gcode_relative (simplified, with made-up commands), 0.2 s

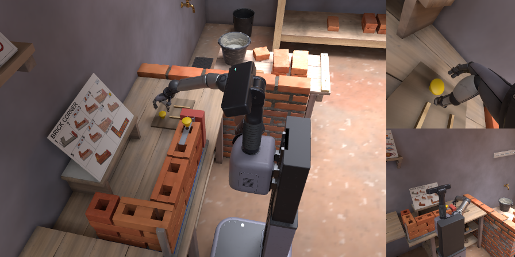R 581 -456 84, 0 0 -100, 98 -19 0, 63, tips 12 2 105, 19 77 105, 5 77 106, -8 34 55. Base. Camera 8 816 1344, 21 -66 -72, -97 -23 -7

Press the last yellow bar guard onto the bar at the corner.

G91 G1 X1.2 Y0.3 Z-5.0 A0.0 B0.0 C0.0 S63.1
